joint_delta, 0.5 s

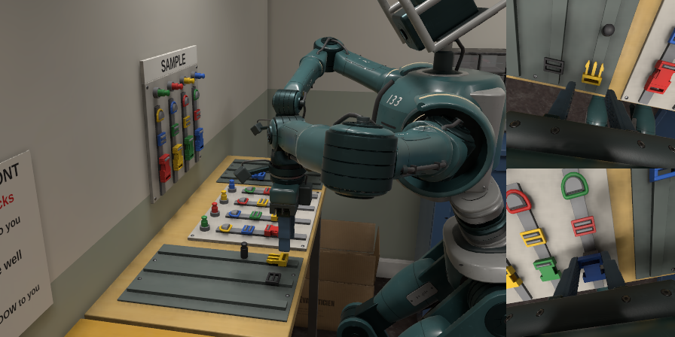R joints 111 36 -113 121 -81 73 -101, 366 -119 43, 0 0 -100, 1 -100 0, 33. L joints 118 66 -117 137 -83 81 -112, 308 238 59, 0 0 -100, 1 -100 0, 46. Torso joints 281. Base. Camera 170 1119 503, 21 -92 -32, -98 -22 -1

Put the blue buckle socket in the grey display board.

R489498493500486492507489 L449495475500434462513500
